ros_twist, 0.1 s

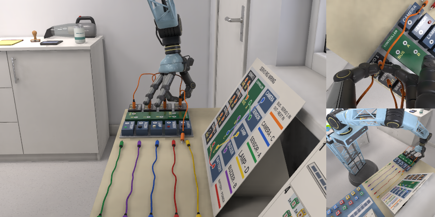R 796 302 55, 3 -26 -97, -96 -26 4, 3, tips 0 -15 158, 30 116 165, 0 12 161, -30 125 156. Base. Camera 339 -862 463, 30 89 -33, 95 -33 -2

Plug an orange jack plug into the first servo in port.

twist: {linear: {x: 0.003, y: -0.001, z: -0.039}, angular: {x: 0.00, y: 0.00, z: 0.00}}
gripper: {position: 0.000}
thumb: {thumb_x: 0.000, thumb_y: 0.000, thumb_z: 0.000}
index: {index_x: 0.000, index_y: 0.000, index_z: 0.000}
middle: {middle_x: 0.000, middle_y: 0.000, middle_z: 0.000}
ring: {ring_x: 0.000, ring_y: 0.000, ring_z: 0.000}
cmd_vel: {linear: {x: 0.000, y: 0.000}, angular: {z: 0.00}}
